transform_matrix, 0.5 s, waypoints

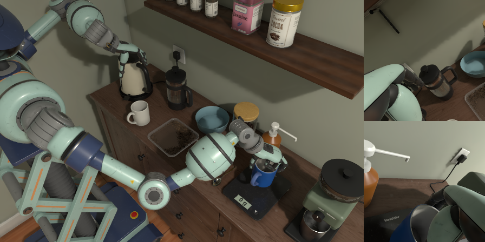R 560 -651 129, 1 0 -100, 66 -75 1, 72, tips 15 0 125, 24 86 125, 6 87 126, -10 42 56. L 449 -67 315, 0 0 -100, -100 0 0, 96, tips 15 12 123, 21 -106 124, 4 -106 125, -13 -107 122. Camera -34 -908 950, 46 54 -70, 73 -68 -4
right matrix: 0.751 0.660 0.013 0.560 0.660 -0.751 0.001 -0.651 0.011 0.008 -1.000 0.129; gripper: 0.072; thumb: 0.015 0.000 0.125; index: 0.024 0.086 0.125; middle: 0.006 0.087 0.126; ring: -0.010 0.042 0.056
left matrix: 0.000 -1.000 0.000 0.449 -1.000 0.000 0.001 -0.067 -0.001 0.000 -1.000 0.315; gripper: 0.096; thumb: 0.015 0.012 0.123; index: 0.021 -0.106 0.124; middle: 0.004 -0.106 0.125; ring: -0.013 -0.107 0.122

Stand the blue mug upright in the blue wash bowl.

right matrix: 0.751 0.660 0.014 0.561 0.660 -0.751 0.001 -0.651 0.011 0.009 -1.000 0.201; gripper: 0.057; thumb: 0.016 0.025 0.126; index: 0.022 0.068 0.123; middle: 0.006 0.069 0.121; ring: -0.010 0.043 0.056
left matrix: 0.002 -1.000 0.002 0.448 -1.000 -0.002 0.001 -0.066 -0.001 -0.002 -1.000 0.315
